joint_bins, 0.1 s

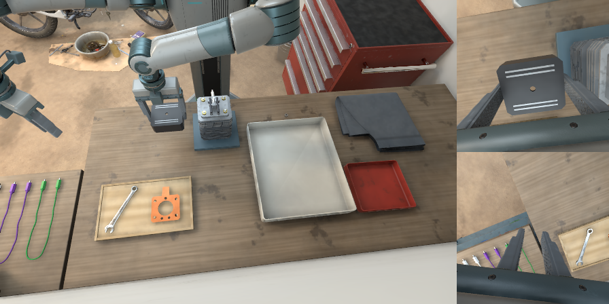R joints 124 67 -113 94 -77 98 -123, 559 -511 226, 0 0 -100, 52 85 0, 33. L joints 110 -8 -102 89 -70 76 -88, 484 -187 138, 0 1 -100, 2 100 1, 108. Torso joints 670. Base. Camera 973 -44 813, -43 7 -90, 12 99 2

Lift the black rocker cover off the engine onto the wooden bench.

128 128 128 128 128 128 128 66 121 124 123 125 122 124 129 183 128 128 128 128
